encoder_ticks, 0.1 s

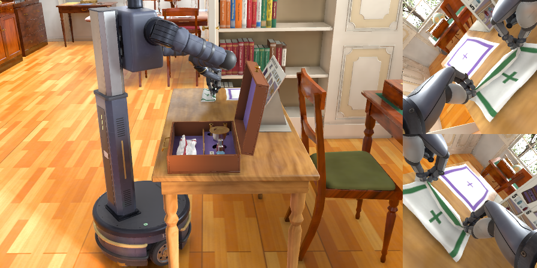R joints 63 14 -96 99 28 -95 111, 491 -7 46, -1 1 -100, 92 -38 -1, 0, tips 15 39 125, 25 49 125, 6 50 126, -10 43 56, -22 42 51. L joints 47 31 -54 77 69 -57 -26, 603 128 46, 0 0 -100, -56 83 0, 0, tips 18 -43 124, 23 -57 124, 7 -50 126, -10 -43 56, -22 -42 51. Torso joints 701. Base. Camera -873 -1816 742, 53 75 -39, 81 -58 -2
2769,2212,955,3169,2369,968,3311,0,15,39,125,25,49,125,6,50,126,-10,43,56,-22,42,51,2582,2403,1432,2924,2828,1404,1747,0,18,-43,124,23,-57,124,7,-50,126,-10,-43,56,-22,-42,51,701,0,0,2048

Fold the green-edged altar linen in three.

2761,2201,951,3168,2362,960,3320,0,16,54,121,22,42,123,5,44,123,-10,43,56,-21,41,51,2571,2417,1435,2939,2829,1408,1747,0,16,-53,121,23,-55,123,6,-44,122,-10,-42,57,-22,-42,51,701,0,0,2048
